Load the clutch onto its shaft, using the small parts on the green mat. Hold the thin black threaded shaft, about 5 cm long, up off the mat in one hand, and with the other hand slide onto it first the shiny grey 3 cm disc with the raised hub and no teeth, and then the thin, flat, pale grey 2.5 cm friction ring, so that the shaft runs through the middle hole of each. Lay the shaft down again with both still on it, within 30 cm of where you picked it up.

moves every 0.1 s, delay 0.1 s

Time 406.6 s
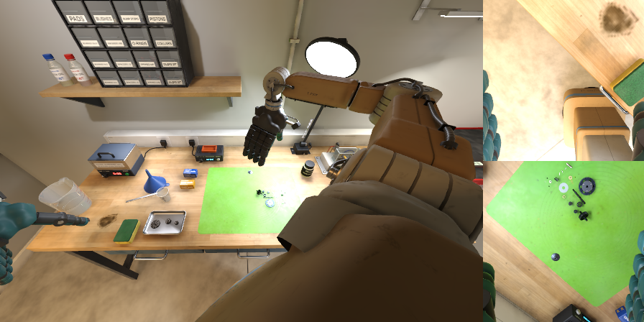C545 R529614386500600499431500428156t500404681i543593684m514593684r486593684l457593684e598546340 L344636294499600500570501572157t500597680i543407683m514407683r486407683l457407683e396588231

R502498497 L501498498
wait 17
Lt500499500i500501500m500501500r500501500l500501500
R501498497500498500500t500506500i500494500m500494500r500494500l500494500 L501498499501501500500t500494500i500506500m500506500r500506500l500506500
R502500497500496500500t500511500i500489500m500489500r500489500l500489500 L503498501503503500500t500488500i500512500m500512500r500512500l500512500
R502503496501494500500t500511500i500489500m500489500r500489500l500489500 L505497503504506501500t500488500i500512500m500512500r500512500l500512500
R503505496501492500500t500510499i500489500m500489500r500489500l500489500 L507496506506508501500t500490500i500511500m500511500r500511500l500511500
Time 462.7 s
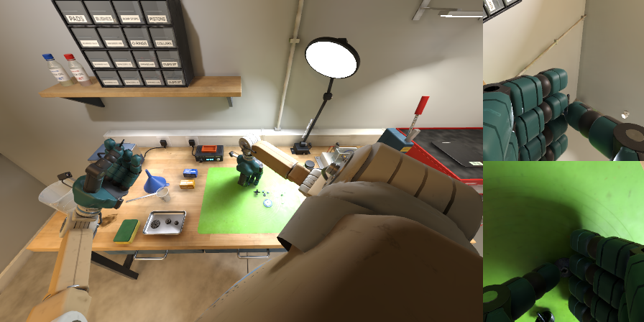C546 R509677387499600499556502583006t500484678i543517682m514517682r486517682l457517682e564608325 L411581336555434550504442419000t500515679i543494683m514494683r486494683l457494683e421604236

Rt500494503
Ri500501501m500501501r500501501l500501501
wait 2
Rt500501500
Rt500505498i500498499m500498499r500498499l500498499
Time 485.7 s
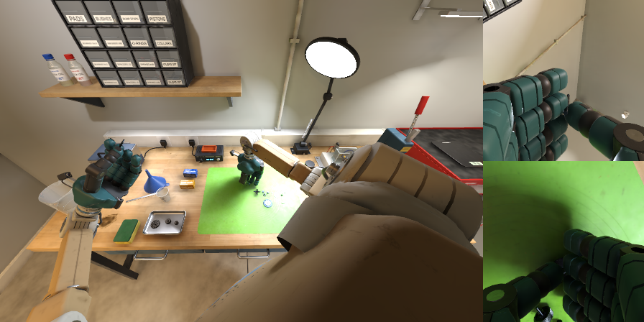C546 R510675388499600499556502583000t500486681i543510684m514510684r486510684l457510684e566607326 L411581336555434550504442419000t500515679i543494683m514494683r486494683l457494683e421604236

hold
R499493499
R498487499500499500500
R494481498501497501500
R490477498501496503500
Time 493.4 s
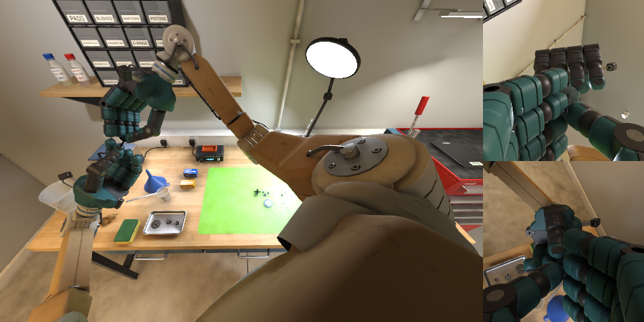C545 R422567344439567458421455542000t500486681i543510684m514510684r486510684l457510684e514581348 L412581336555434550504442419000t500515679i543494683m514494683r486494683l457494683e422605235

hold
R499499498
hold
R499499497
hold
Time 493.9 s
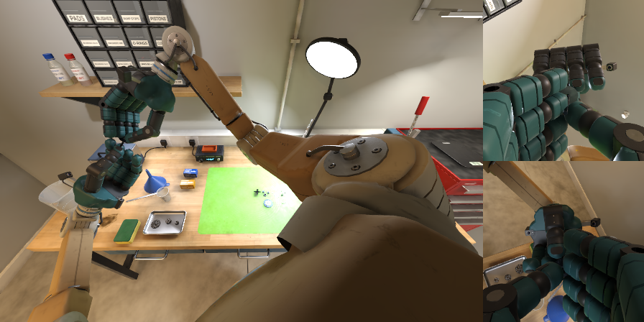C545 R421567344439567458421455542000t500486681i543510684m514510684r486510684l457510684e514581348 L412581336555434550504442419000t500515679i543494683m514494683r486494683l457494683e422605235

hold
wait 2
R500499497
hold
hold
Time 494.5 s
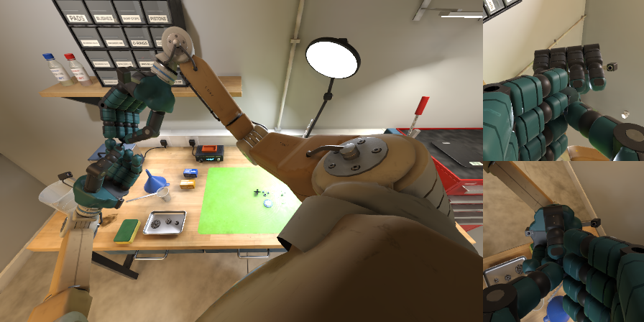C545 R421568343439567458421455542000t500486681i543510684m514510684r486510684l457510684e514581347 L412581336555434550504442419000t500515679i543494683m514494683r486494683l457494683e422605235

R500498498
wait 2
R500499498
R499500497
hold
R499499497
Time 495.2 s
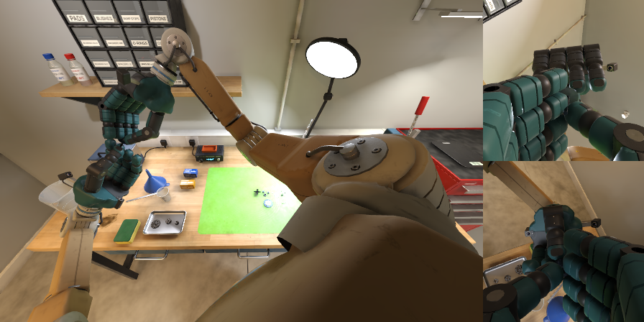C545 R421568343439567458421455542000t500486681i543510684m514510684r486510684l457510684e513582347 L412581336555434550504442419000t500515679i543494683m514494683r486494683l457494683e422605235

hold
hold
hold
R500499498
hold
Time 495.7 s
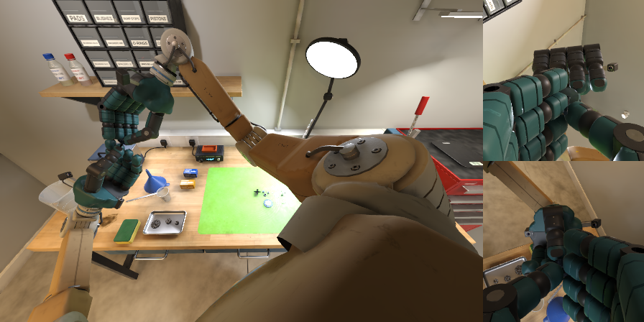C545 R421568343439567458421455542000t500486681i543510684m514510684r486510684l457510684e513582347 L412581336555434550504442419000t500515679i543494683m514494683r486494683l457494683e422605235

R499499498
hold
Lt500495498m500503499r500502499l500502499
R500499497
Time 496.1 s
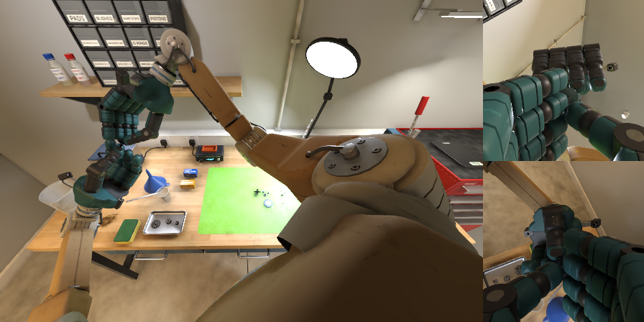C545 R420569343439567458421455542000t500486681i543510684m514510684r486510684l457510684e513582347 L412581336555434550504442419000t500515679i543494683m514494683r486494683l457494683e422605235

hold
hold
Lt500493497i500504499m500505498r500504499l500504499
R499499498 Lt500491496
R499500497 Lt500489496i500505498m500506498r500505498l500505498
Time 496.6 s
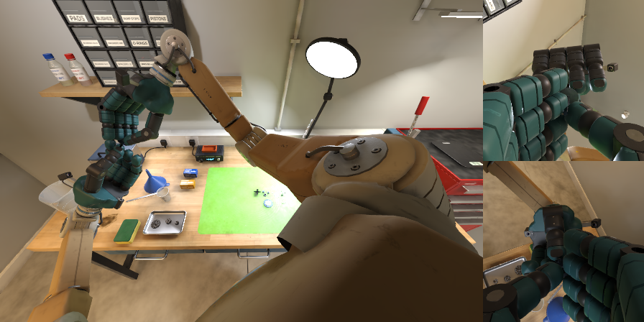C545 R420569343439567458421455542000t500486681i543510684m514510684r486510684l457510684e513582347 L412581336555434550504442419000t500515679i543494683m514494683r486494683l457494683e422605235

Lt500488495i500506498m500507497r500506498l500506498
Lt500487495
hold
hold
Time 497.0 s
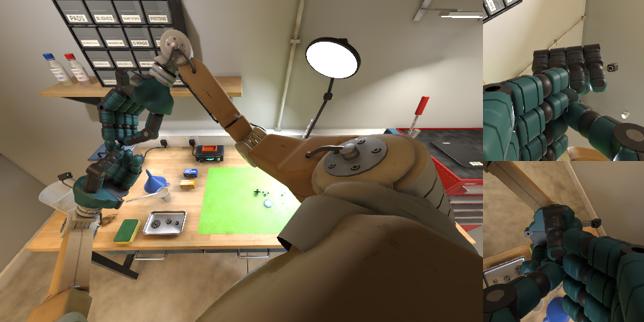C545 R420569343439567458421455542000t500486681i543510684m514510684r486510684l457510683e513582346 L412581336555434550504442419000t500514679i543494683m514494683r486495683l457495683e422605235

R499499498
hold
hold
hold
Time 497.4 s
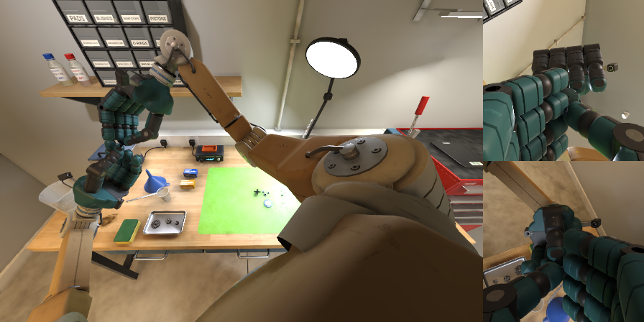C545 R420569343439567458421455542000t500486681i543510683m514510683r486510683l457510683e513582346 L412581336555434550504442419000t500514679i543494683m514494683r486494683l457494683e422605235

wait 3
R500499497
hold
R500499497
hold
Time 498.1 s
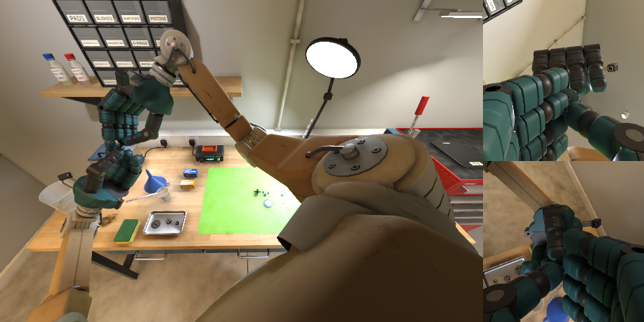C545 R420569343439567458421455542000t500486681i543510683m514510683r486510683l457510683e513582346 L412581336555434550504442419000t500514679i543494683m514494683r486494683l457494683e422605235

R499498497
hold
R498499498
hold
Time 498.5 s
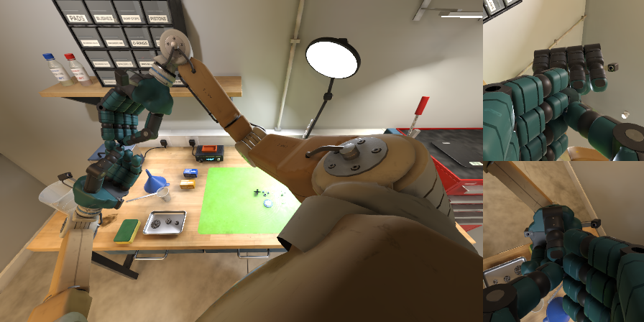C545 R420569343439567458421455542000t500486681i543510683m514510683r486510683l457510683e513582346 L412581336555434550504442419000t500514679i543494683m514494683r486494683l457494683e422605235

R499499498 Lt500488495i500506497m500508496r500506497l500506497
R500500498
R501500498
hold
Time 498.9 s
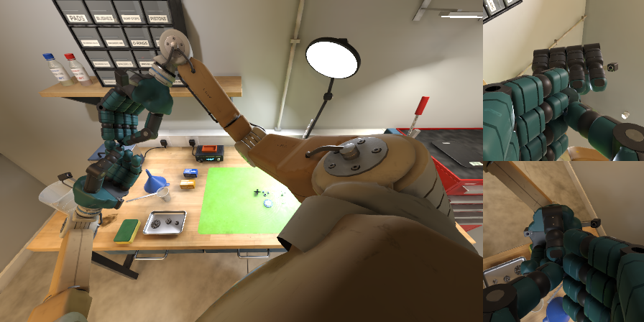C545 R420569343439568458421455542000t500486681i543510683m514510683r486510683l457510683e513582346 L412581336555434551504442419000t500514679i543495683m514495683r486495683l457495683e422605235

R500499497
hold
hold
R499499497
